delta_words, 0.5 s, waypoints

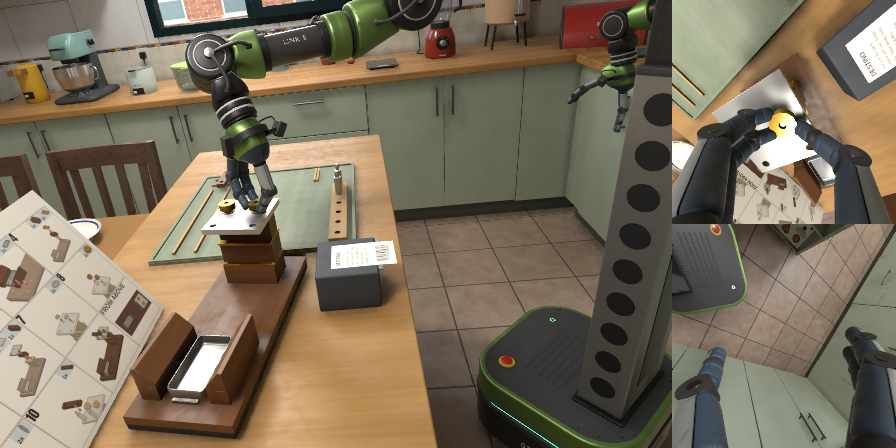R 684 431 1312, -25 91 34, -54 -42 73, 126, tips 0 -75 146, 12 74 147, -12 74 147. L -181 339 742, -8 99 9, 68 12 -73, 18, tips 0 18 144, 12 -19 146, -12 -14 145. Base. Camera 1386, -5 47 88, 99 11 0

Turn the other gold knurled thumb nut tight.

R right 1 away 1 tipaway 0i500500500m500500500 L right 1 up 2 away 2 tipaway 0 open 9t500504500i500496500m500496500
